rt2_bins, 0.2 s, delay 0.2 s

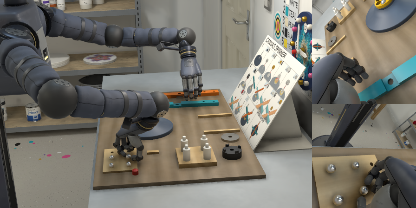R 382 -278 864, 0 0 -100, -72 70 1, 14, tips 18 27 106, 17 67 108, 7 44 74, -10 41 65, -21 39 59. L 608 141 907, 4 0 -100, 4 100 0, 40, tips 15 -19 124, 21 -74 126, 4 -74 125, -12 -75 122, -27 -77 109. Base. Camera 408 -1687 1569, 4 93 -35, 100 -6 -4

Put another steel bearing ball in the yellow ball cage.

0 128 128 128 128 128 128 243 128 129 128 128 125 128 128 128 128 128 128 128 128 128 128 128 128 128 128 128 128 148 128 128 128 128 128 128 128 128 128 128 128 128 128 128 128 128 128 128
